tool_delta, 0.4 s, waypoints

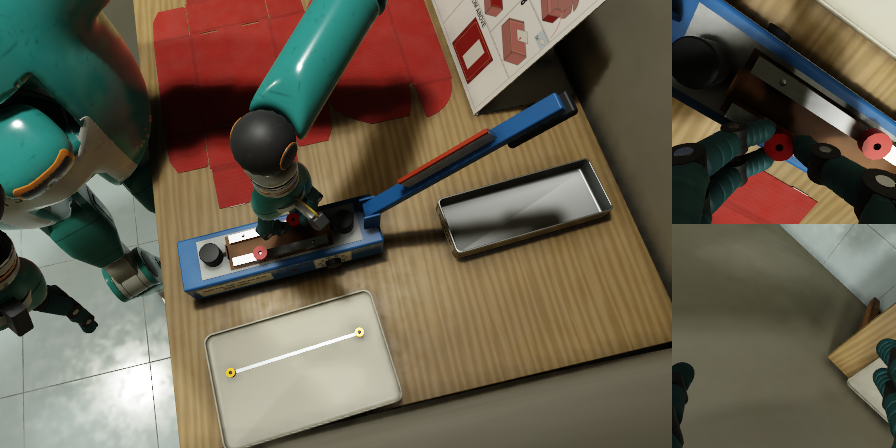R -360 544 50, -23 88 -42, 52 48 71, 126, tips 0 -75 146, 12 74 147, -12 74 147. L -102 727 275, 0 100 -1, -71 -1 -70, 11, tips 0 14 145, 12 -14 146, -12 -15 146. Base. Camera 829, -4 94 34, 100 5 0

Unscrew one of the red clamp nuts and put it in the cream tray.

R500500500 L502499500501500399489t500491496i500506498m500506498 B500500500
